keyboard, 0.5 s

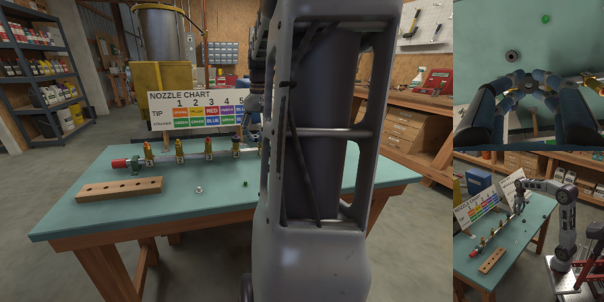R 103 241 578, 0 100 -1, -100 0 -4, 10, tips 19 -12 146, 18 13 145, -18 13 146, -18 -12 146. Base. Head -47 27. Camera 366, 0 46 89, 100 0 0

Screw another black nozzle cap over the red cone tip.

> a112 r24 w17 q51 x10
